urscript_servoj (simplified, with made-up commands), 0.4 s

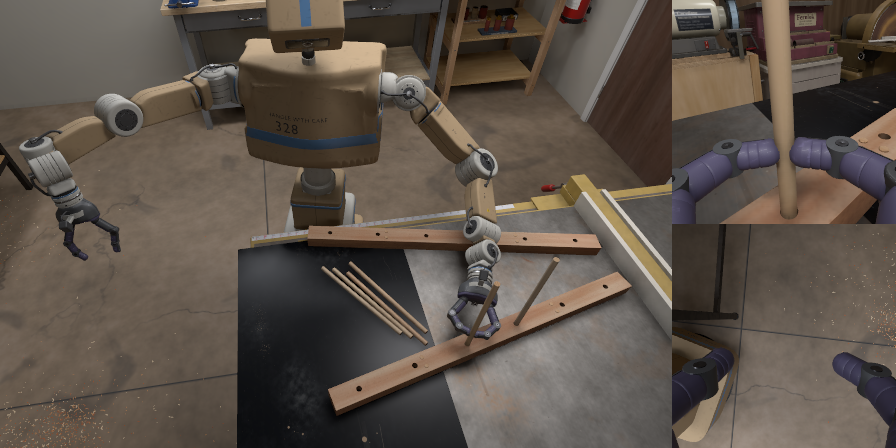R joints 95 37 5 2 -85 -80 121, 525 -480 146, 24 17 -96, 32 -94 -9, 65, tips 0 -41 146, 0 41 147. L joints 31 50 -37 69 4 11 147, 638 451 87, 98 -20 -6, -20 -98 -1, 4, tips 0 11 129, 0 -10 130. Torso joints 492. Base. Camera 1113 210 987, -66 -9 -75, -11 99 -2
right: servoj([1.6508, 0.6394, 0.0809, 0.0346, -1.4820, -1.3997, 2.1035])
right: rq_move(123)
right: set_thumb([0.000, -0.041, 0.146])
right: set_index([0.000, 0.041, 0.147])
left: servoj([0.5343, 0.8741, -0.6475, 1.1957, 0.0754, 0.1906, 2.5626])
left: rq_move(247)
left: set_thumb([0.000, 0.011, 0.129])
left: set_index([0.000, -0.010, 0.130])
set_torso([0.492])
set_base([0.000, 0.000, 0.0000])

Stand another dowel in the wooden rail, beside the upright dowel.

right: servoj([1.6488, 0.6369, 0.0824, 0.0340, -1.4703, -1.4009, 2.0941])
right: rq_move(122)
right: set_thumb([0.000, -0.042, 0.146])
left: servoj([0.5407, 0.8561, -0.6542, 1.1590, 0.0708, 0.2102, 2.5526])
left: rq_move(255)
left: set_thumb([0.000, -0.006, 0.116])
left: set_index([0.000, 0.018, 0.108])
set_base([0.000, 0.000, -0.0001])
